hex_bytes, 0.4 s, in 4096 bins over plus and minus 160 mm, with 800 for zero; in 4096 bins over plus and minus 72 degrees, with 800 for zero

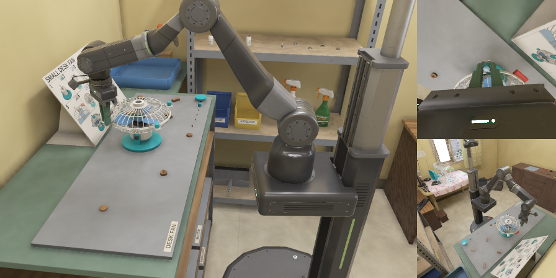R -340 580 1115, 0 100 0, -60 0 80, 15. Base. Camera 1578, 1 51 86, 100 -1 0

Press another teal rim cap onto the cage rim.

7FD7FD7EF800800800BF0800800800
